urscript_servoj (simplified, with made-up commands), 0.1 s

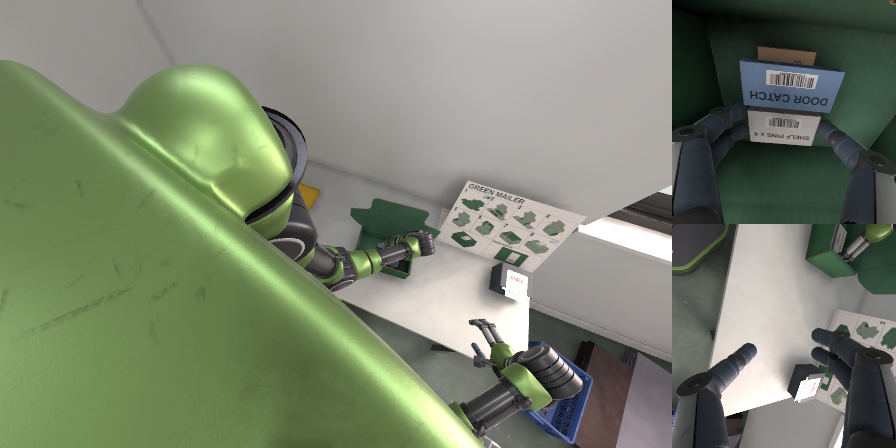R joints 7 -10 118 -4 -110 -64, 428 -200 196, 33 48 -82, 47 67 58, 60, tips 0 -39 145, 12 38 147, -12 38 146. L joints -16 10 68 -31 -104 -37, 482 183 35, 13 8 -99, -57 82 0, 76, tips 0 46 145, 12 -47 146, -12 -47 146. Torso joints 787. Base. Head 52 62. Camera 72 50 973, 29 37 -88, 79 -61 0
right: servoj([0.1250, -0.1783, 2.0551, -0.0737, -1.9166, -1.1126])
right: rq_move(133)
right: set_thumb([0.000, -0.039, 0.145])
right: set_index([0.012, 0.038, 0.147])
right: set_middle([-0.012, 0.038, 0.146])
left: servoj([-0.2708, 0.1702, 1.1873, -0.5426, -1.8174, -0.6499])
left: rq_move(101)
left: set_thumb([0.000, 0.046, 0.145])
left: set_index([0.012, -0.047, 0.146])
left: set_middle([-0.012, -0.047, 0.146])
set_torso([0.787])
set_base([0.000, 0.000, 0.0000])
set_head([0.9113, 1.0830])

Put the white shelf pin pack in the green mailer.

right: set_thumb([0.000, -0.040, 0.145])
left: servoj([-0.2701, 0.1606, 1.2283, -0.5478, -1.8438, -0.6674])
left: rq_move(88)
left: set_thumb([0.000, 0.051, 0.145])
left: set_index([0.012, -0.049, 0.146])
left: set_middle([-0.012, -0.049, 0.146])
